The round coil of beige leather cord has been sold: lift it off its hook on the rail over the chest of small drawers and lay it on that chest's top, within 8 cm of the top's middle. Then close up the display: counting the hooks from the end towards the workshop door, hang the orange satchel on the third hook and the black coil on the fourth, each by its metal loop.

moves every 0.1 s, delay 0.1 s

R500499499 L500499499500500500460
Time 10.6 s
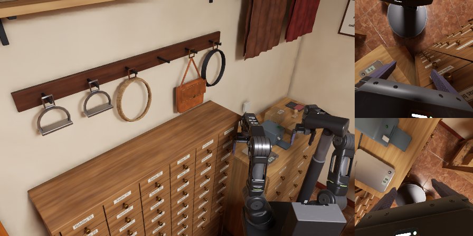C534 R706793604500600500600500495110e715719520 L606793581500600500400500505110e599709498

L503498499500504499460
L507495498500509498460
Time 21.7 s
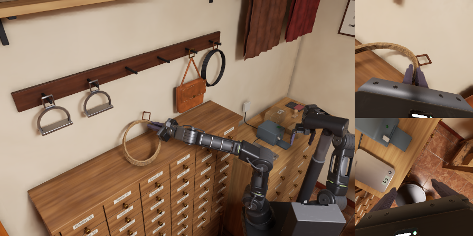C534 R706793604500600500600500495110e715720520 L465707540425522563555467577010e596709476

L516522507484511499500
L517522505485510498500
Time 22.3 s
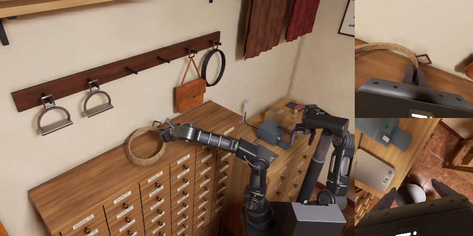C534 R706793604500600500600500495110e715720520 L475723545444548567572488568010e593709478

L514516497488508500500e499499507
L511513496490507500500e499500506
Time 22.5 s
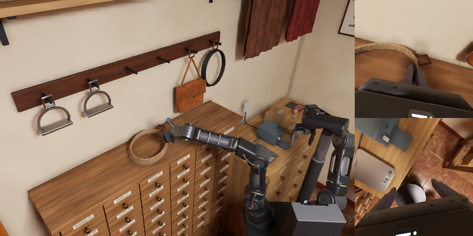C534 R706793604500600500600500495110e715720520 L479728545450556566577494564010e593709480

L509509496492505500500e499500505
L506503497496503500500e500500503
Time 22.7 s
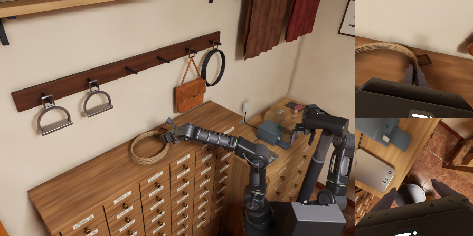C534 R706793604500600500600500495110e715720520 L481731544454562564580498560010e592709481

hold
L501499498
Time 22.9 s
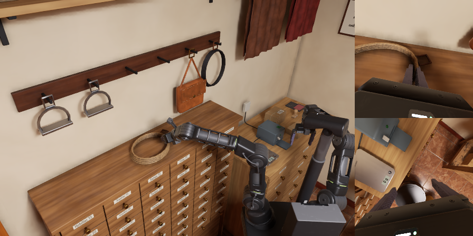C534 R706793604500600500600500495110e715720520 L482732544456564563582500557010e592709482

hold
L501500499500500500528
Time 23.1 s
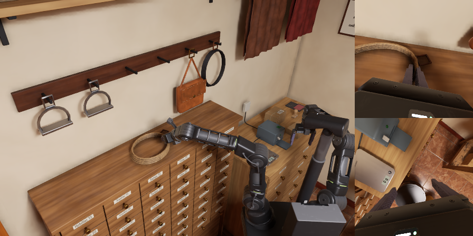C534 R706793604500600500600500495110e715720520 L482732544456564563582500557010e592709482

hold
hold
